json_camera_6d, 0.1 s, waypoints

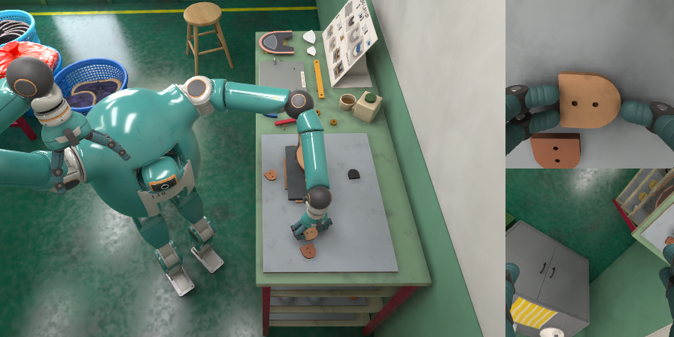R -350 3 811, 16 69 71, 77 -54 35, 126, tips 0 -75 146, 12 74 147, -12 74 147. L 205 229 1317, 1 60 80, 96 -23 16, 49, tips 0 34 130, 12 -32 131, -12 -32 131. Base. Camera 1225, -2 -58 -81
{"right": {"position": [-0.350, 0.003, 0.811], "rotation": [-0.623, -0.489, 0.611, 0.767, -0.536, 0.353], "gripper": 0.126, "thumb": [0.000, -0.075, 0.146], "index": [0.012, 0.074, 0.147], "middle": [-0.012, 0.074, 0.147]}, "left": {"position": [0.205, 0.229, 1.317], "rotation": [-0.280, -0.770, 0.573, 0.960, -0.230, 0.161], "gripper": 0.049, "thumb": [0.000, 0.034, 0.130], "index": [0.012, -0.032, 0.131], "middle": [-0.012, -0.032, 0.131]}, "base": [0.000, 0.000, 0.000]}

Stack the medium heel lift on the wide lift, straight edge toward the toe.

{"right": {"position": [-0.350, 0.004, 0.811], "rotation": [-0.623, -0.489, 0.610, 0.767, -0.535, 0.355], "gripper": 0.126, "thumb": [0.000, -0.075, 0.146], "index": [0.012, 0.074, 0.147], "middle": [-0.012, 0.074, 0.147]}, "left": {"position": [0.205, 0.229, 1.317], "rotation": [-0.281, -0.770, 0.573, 0.960, -0.230, 0.162], "gripper": 0.029, "thumb": [0.000, 0.029, 0.129], "index": [0.012, -0.027, 0.130], "middle": [-0.012, -0.027, 0.130]}, "base": [0.000, 0.000, 0.000]}
